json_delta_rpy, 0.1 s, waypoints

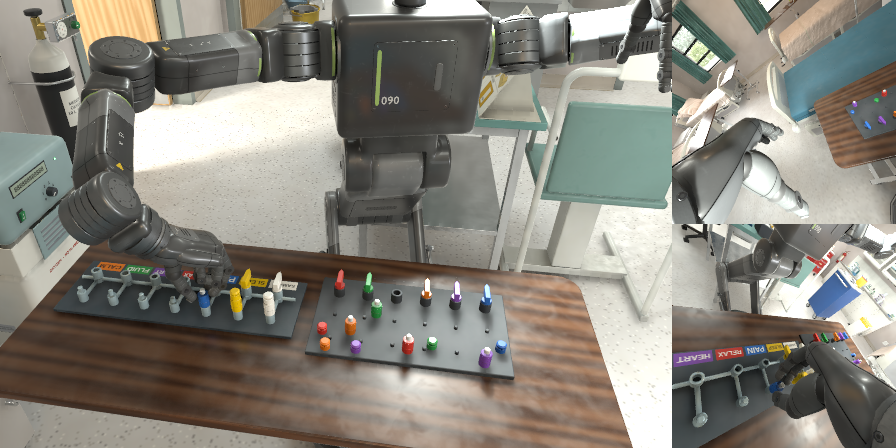R 432 -388 931, 0 0 -100, -50 87 0, 16, tips 15 31 124, 24 62 125, 6 62 124, -10 43 56, -22 42 51. L 353 267 1227, 0 0 -100, -100 0 0, 96, tips 15 12 123, 21 -106 124, 4 -106 125, -13 -107 122, -28 -104 102. Base. Camera 1052 -239 1476, -82 8 -57, 9 100 0

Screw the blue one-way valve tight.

{"right": {"position": {"x": 2.1, "y": 0.7, "z": 2.9}, "rotation": {"roll": 0.2, "pitch": 0.0, "yaw": 56.1}, "grip": 0.23, "thumb": {"thumb_x": 0.3, "thumb_y": -3.2, "thumb_z": 0.0}, "index": {"index_x": 0.0, "index_y": 2.5, "index_z": 0.0}, "middle": {"middle_x": 1.0, "middle_y": 4.0, "middle_z": 1.0}, "ring": {"ring_x": 0.1, "ring_y": -3.0, "ring_z": 7.3}, "little": {"little_x": 0.3, "little_y": -1.5, "little_z": 5.4}}, "left": {"position": {"x": 0.6, "y": 0.6, "z": -0.9}, "rotation": {"roll": -0.1, "pitch": 0.0, "yaw": 0.0}}, "base": {"forward": 0.1, "left": -0.2, "turn_left": 0.0}}
